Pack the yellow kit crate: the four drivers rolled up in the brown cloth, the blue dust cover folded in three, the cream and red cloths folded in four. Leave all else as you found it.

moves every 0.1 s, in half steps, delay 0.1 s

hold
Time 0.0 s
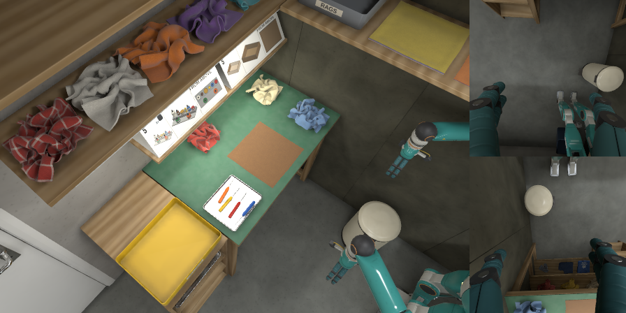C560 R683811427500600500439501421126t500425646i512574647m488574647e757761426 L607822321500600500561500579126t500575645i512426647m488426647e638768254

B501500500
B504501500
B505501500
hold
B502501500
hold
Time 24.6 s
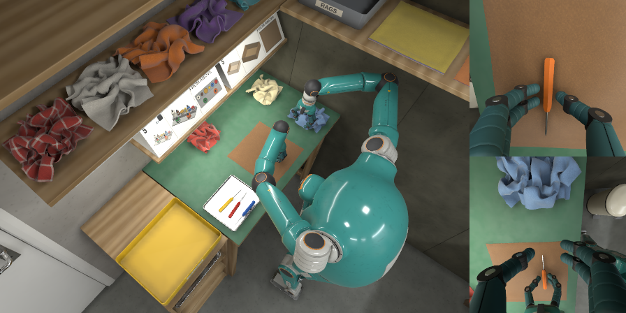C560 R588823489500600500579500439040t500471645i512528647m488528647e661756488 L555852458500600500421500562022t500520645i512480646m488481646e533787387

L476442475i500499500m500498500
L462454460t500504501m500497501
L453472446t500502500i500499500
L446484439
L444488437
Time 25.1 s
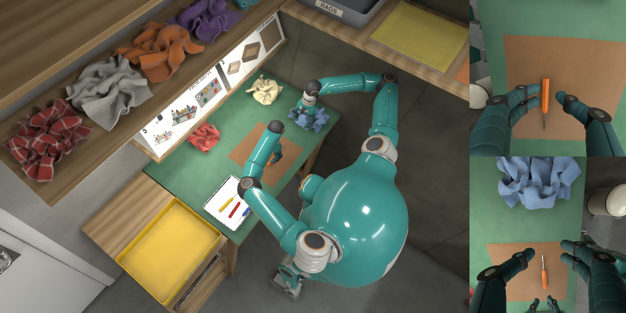C560 R587823489500600500579500439040t500471645i512528647m488528647e662756488 L546841448500600501421499561024t500521646i512480646m488480647e519783380

L444492440
L444496440
L444500440
L444502437
L443502439
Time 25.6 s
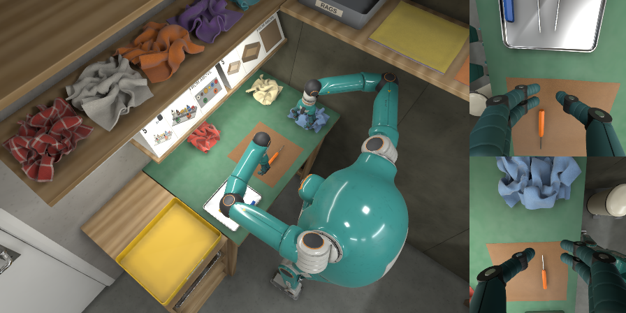C560 R587823489500600500579500439040t500471645i512528647m488528647e662756488 L531840431500600500421500561024t500521645i512480646m488480647e503784364

L444502440
L444504440
L444504440e471506430
L443504439
L443506439
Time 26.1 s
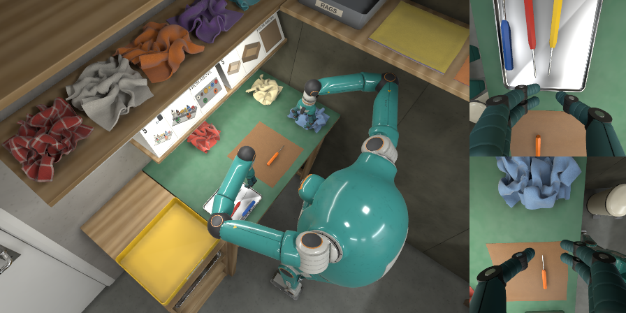C560 R587823489500600500579500439040t500471645i512528647m488528647e662756488 L515840414500600500421500562024t500521645i512480646m488480647e493785345

L444506440500500500500
L446510441
L450526447
L460544456
L475548472
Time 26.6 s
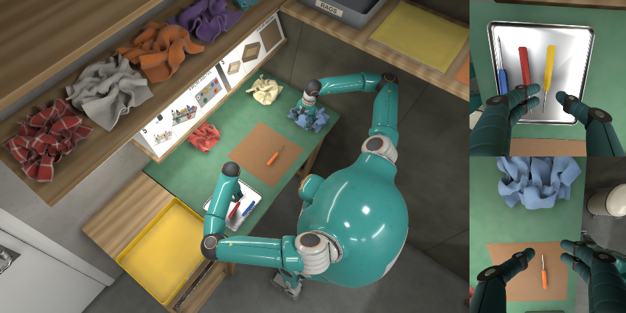C560 R587823489500600500579500439040t500471645i512528647m488528647e662756488 L501845399500600500421500561024t500521645i512480646m488480647e489784326

L489540487
L497522498
hold
L500500500
hold
L500502500
L500506500
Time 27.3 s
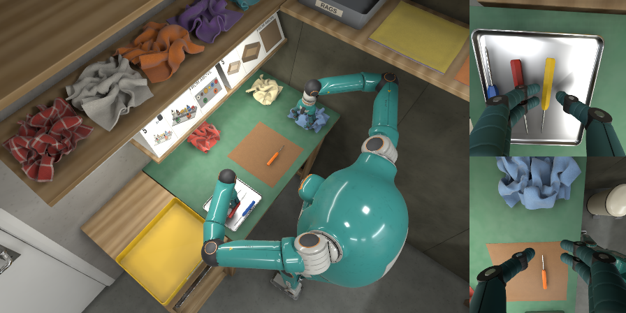C560 R587823489500600500579500439040t500471645i512528647m488528647e661756488 L498852396500600500421500562024t500521645i512480646m488480647e489787322

L500508500
L500510500500502500500
L502510501
hold
L500502500
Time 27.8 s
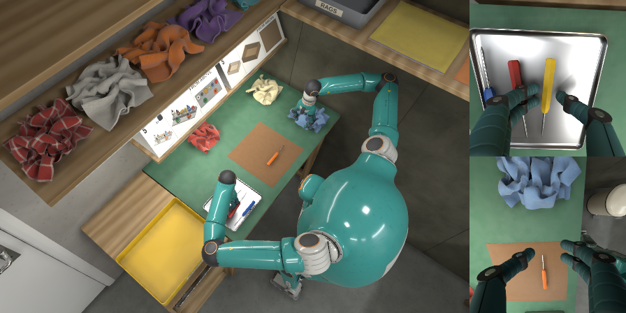C560 R587823489500600500579500439040t500471645i512528647m488528647e661756488 L498854396500600500422500562024t500521645i512480646m488480647e489789322

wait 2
Lt500495500i500505500m500505500
hold
Lt500495500i500505500m500505500
Lt500495500i500505500m500505500
Lt500495500i500505500m500505500
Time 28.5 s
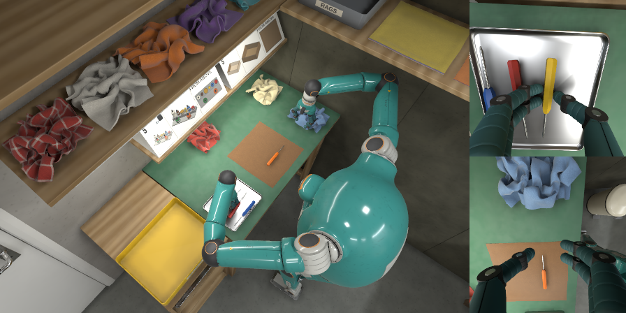C560 R588823489500600500579500439040t500471645i512528647m488528647e661756488 L499854396500600500422500562015t500517645i512485647m488484647e489789322

Lt500499500i500505500m500502500
Lt500497499i500502499m500503499
Lt500493497i500505498m500505498
Lt500488495i500507497m500508497
Li500507497m500508497
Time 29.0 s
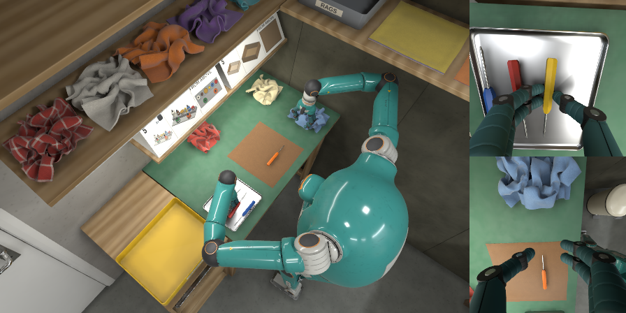C560 R588823489500600500579500439040t500471645i512528647m488528647e661756488 L498854396500600500422500562012t500515646i512487647m488486647e489789322

Li500509497m500509497
hold
Lt500489496
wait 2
L500484503
L502466504
L511450515
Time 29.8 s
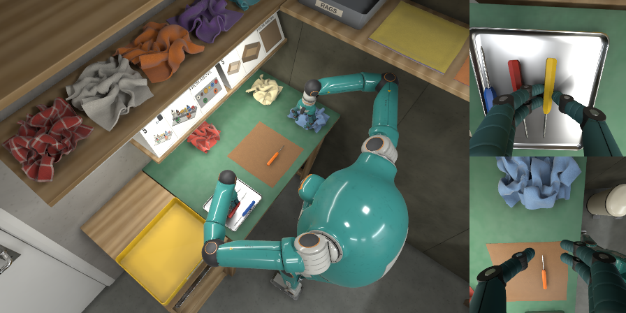C560 R587823489500600500579500439040t500471645i512528647m488528647e661756488 L499853396500600500422500562011t500514645i512487647m488486647e489788322

L525446528
L536456546
L545472554
L550482558
L550486561
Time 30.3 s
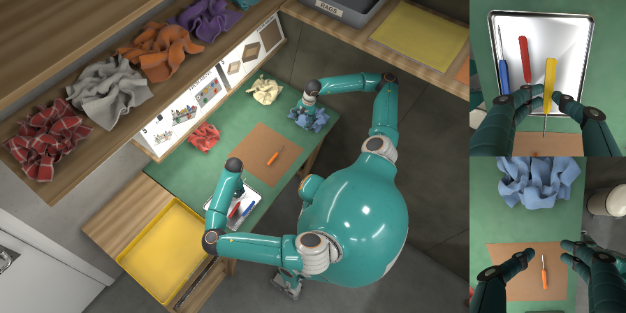C560 R587823489500600500579500439040t500471645i512528647m488528647e661756488 L506841405500600500422500562011t500514645i512487647m488486647e490784332

L552494562
L552498562
L552500562
L550502561
L550504561
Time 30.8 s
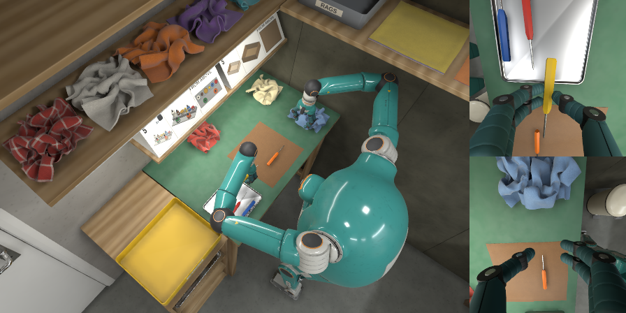C560 R587823489500600500579500439040t500471645i512528647m488528647e661756488 L520840422500600500422500562011t500514645i512487647m488486647e496785352

L552504562
L552504562
L550504561500500500500
L551506559
L551506559
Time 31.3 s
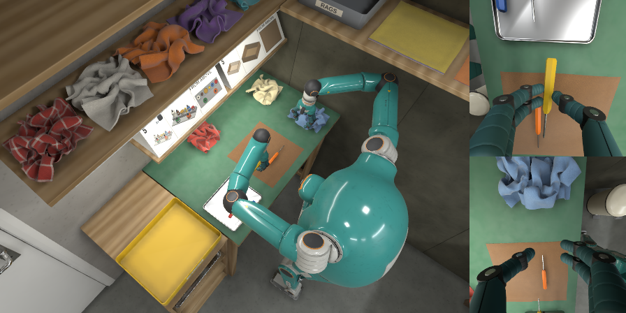C560 R587823489500600500579500439040t500471645i512528647m488528647e661756488 L534841439500600500422500562011t500514645i512487647m488486647e508784369

L552508562
L550510561
L550518558
L544528552
L532532538502498501500
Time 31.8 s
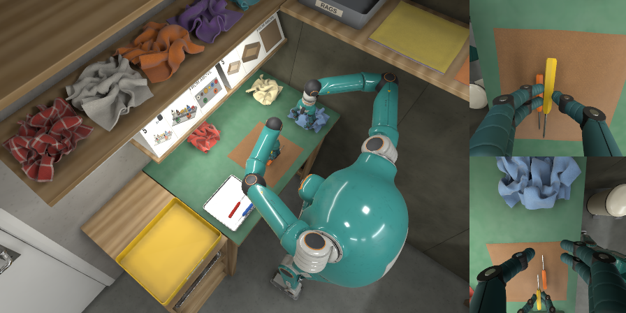C560 R587823489500600500579500439040t500471645i512528647m488528647e661756488 L547844455500600499422501562011t500514645i512487647m488486647e526782384

L516532522
L506520509
hold
hold
hold
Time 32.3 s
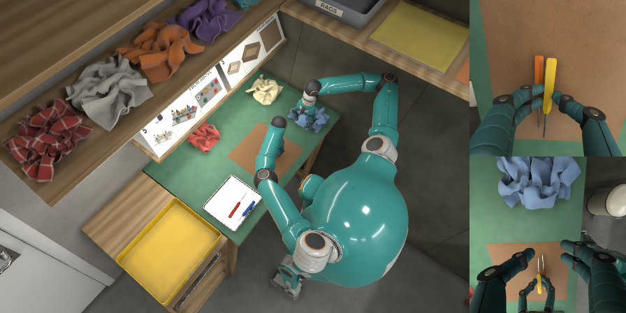C560 R587823489500600500579500439040t500471645i512528647m488528647e661756488 L552850461500600500421500561011t500514645i512487647m488486647e535783389

L500502500
L500506500
L500506500
L500504500
L500502500
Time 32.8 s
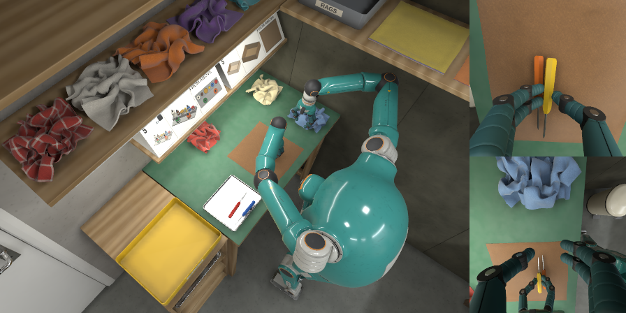C560 R587823489500600500579500439040t500471645i512528647m488528647e661756488 L552851461500600500421500561011t500514645i512487647m488486647e535784389

L500502500
hold
hold
hold
hold
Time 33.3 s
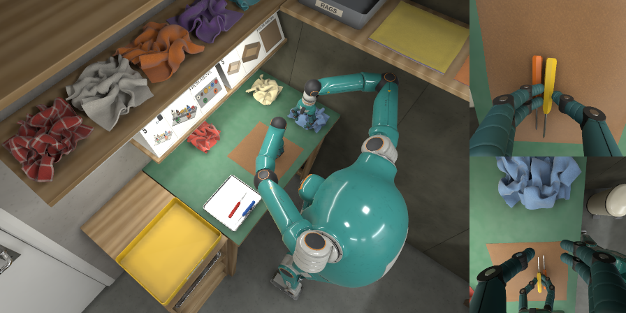C560 R587823489500600500579500439040t500471645i512528647m488528647e661756488 L552851461500600500421500561011t500514646i512487647m488486647e535784389

Lt500492497i500507497m500506498
Lt500497499i500502499m500502499
Lt500501500i500499500m500499500
Lt500502500i500498500m500498500
Lt500503500i500497500m500497500
Lt500504500i500496500m500496500
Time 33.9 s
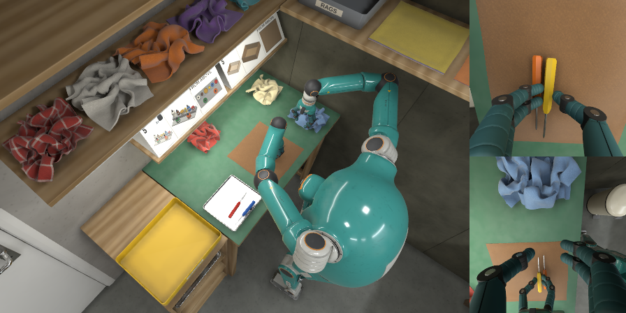C560 R587823489500600500579500439040t500471645i512528647m488528647e661756488 L552851461500600500421500561014t500516646i512485647m488485647e535784389

Lt500505500i500495500m500495500
Lt500503500m500497500
Lm500498500
Lm500498500
hold
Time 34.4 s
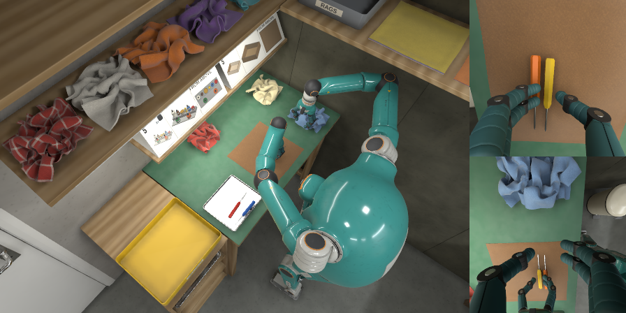C560 R587823489500600500579500439040t500471645i512528647m488528647e661756488 L552851461500600500421500561023t500521646i512481647m488481647e535784389

Lm500499500
hold
hold
L498484496m500501500
L494466491
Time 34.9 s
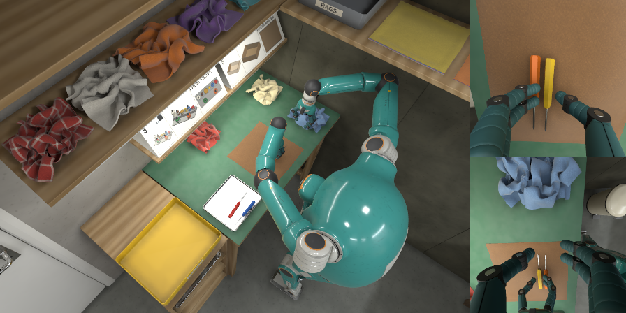C560 R587823489500600500579500439040t500471645i512528647m488528647e661756488 L552851461500600500421500561024t500521646i512480647m488480647e535784389

L484458474
L473460456
L462470443
L460480436
L459488434e435514443
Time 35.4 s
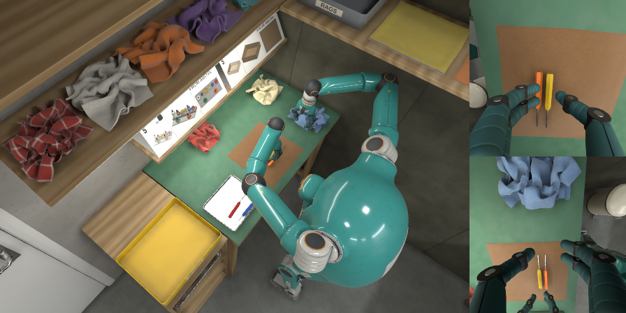C560 R587823489500600500579500439040t500471645i512528647m488528647e662756488 L546842452499600501421499561023t500521646i512480647m488480647e521782382

L457492432
L456496434498500499500
L456498434
L459502431
L459502431
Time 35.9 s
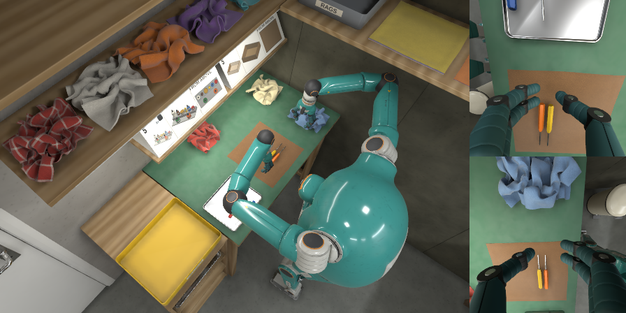C560 R587823489500600500579500439040t500471645i512528647m488528647e662756488 L535840434500600500421500561023t500521646i512480647m488480647e505785365

L457502432
L459502431
L459504431
L460504432
L460504432
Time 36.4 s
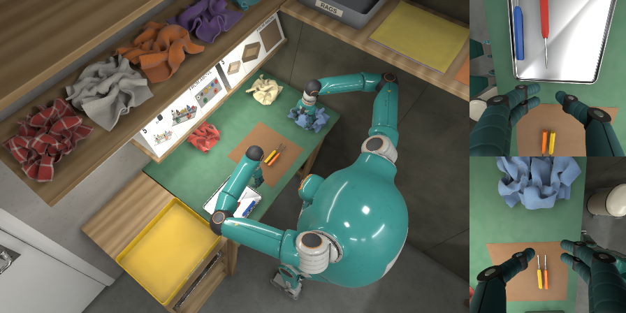C560 R587823489500600500579500439040t500471645i512528647m488528647e662756488 L524840415500600500421500561023t500521646i512480647m488480647e494786346

L460504432
L459508431
L459512434500498500500
L464526440500496500500
L471542452498492499500
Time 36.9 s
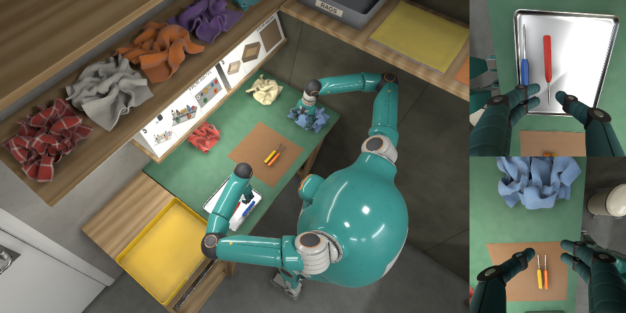C560 R587823489500600500579500439040t500471645i512528647m488528647e662756488 L513842396500600500421500561023t500521646i512480647m488480647e488785325

L482546470498492499500
L491540489500494500500
L498524496
hold
hold
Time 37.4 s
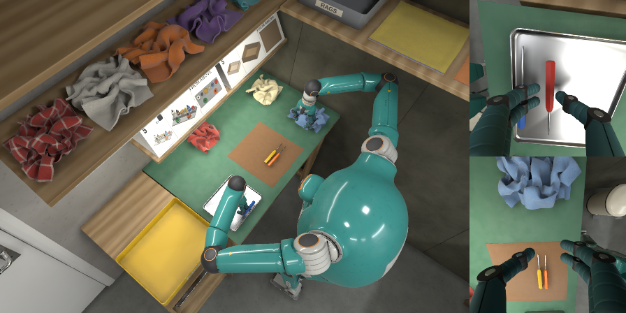C560 R587823489500600500579500439040t500471645i512528647m488528647e662756488 L508852389501600500418501557023t500521646i512480647m488480647e489788317

hold
L500504503
L499508504
L499510502
L497510500
hold
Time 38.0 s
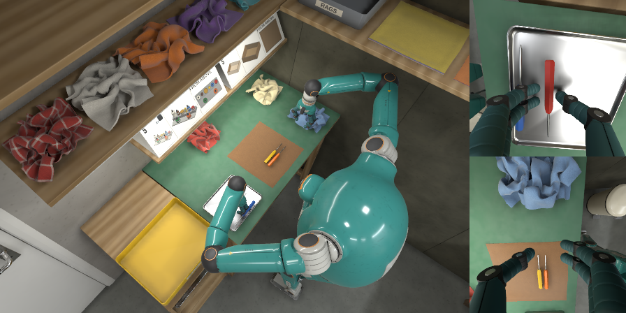C560 R587823489500600500579500439040t500471645i512528647m488528647e661756488 L508853389501600500418500557023t500521646i512480647m488480647e489789317

hold
hold
Lt500494500i500506500m500505500
hold
Lm500505500
L500502500t500494500i500506500m500505500
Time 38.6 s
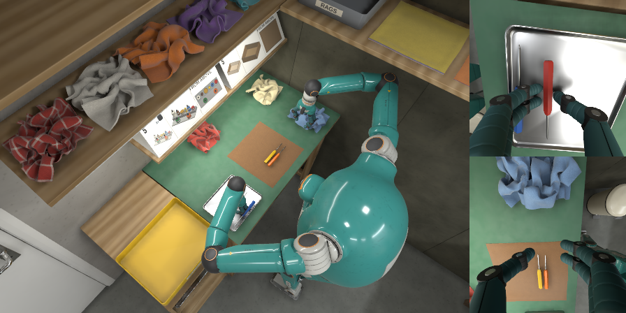C560 R587823489500600500579500439040t500471645i512528647m488528647e661756488 L508854389501600500418500557015t500516646i512484647m488484647e489789317

Lt500499500i500501500m500505500
Lt500498499i500502499m500501499
Lt500494497i500505498m500504498
Lt500490496i500508497m500506497
Lt500488495i500509497m500508497
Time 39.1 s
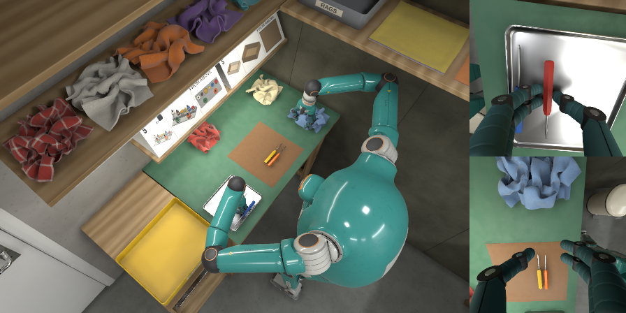C560 R588823489500600500579500439040t500471645i512528647m488528647e661756488 L508854389500600500418500557012t500515646i512486647m488486647e489789317

hold
Lm500509497
Li500509497
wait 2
L502484501
L504466505
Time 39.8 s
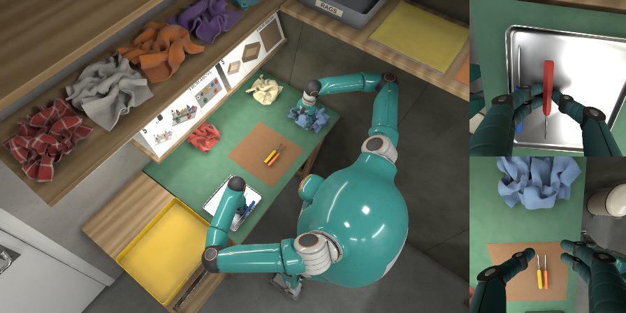C560 R588823489500600500579500439040t500471645i512528647m488528647e661756488 L508854389501600500418501557011t500514645i512486647m488486647e489789317

L510450517
L519446531
L531456547
L540472558
L543482563
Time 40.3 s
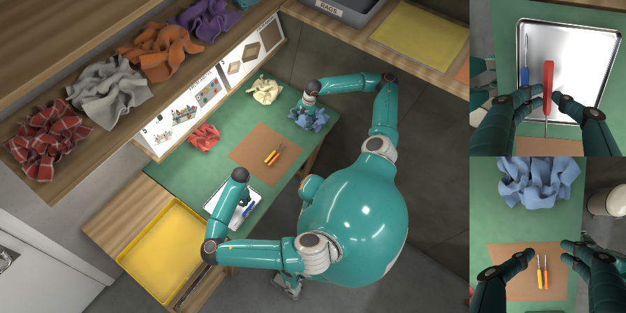C560 R587823489500600500579500439040t500471645i512528647m488528647e661756488 L512842396500600500418500557011t500514645i512486647m488486647e489785325

L544488566
L544494566
L545498564
L545500564
L544502566
